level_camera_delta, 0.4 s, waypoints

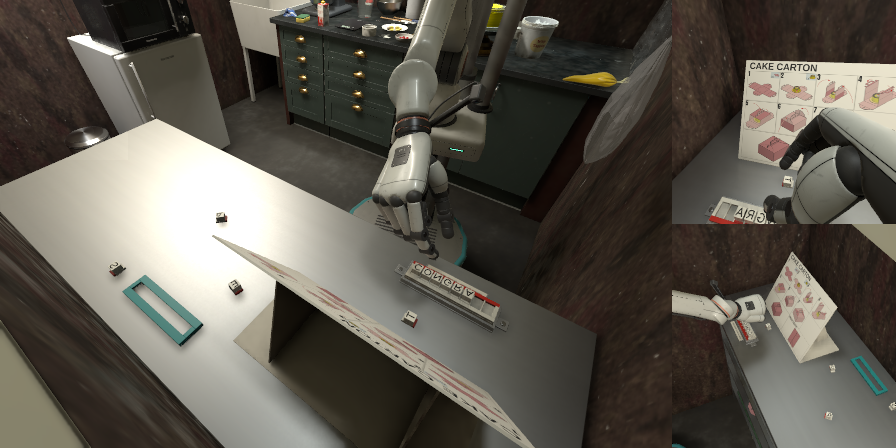R 190 428 375, 44 80 -40, -62 -5 -79, 25, tips 22 34 176, 22 99 178, 9 62 103, -14 57 91, -31 56 82. Base. Camera 585, 0 72 69, 100 -1 0

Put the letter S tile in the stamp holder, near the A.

R367454543520497522499t500500500i500500500m500500502r500500502l501499503 B500500500
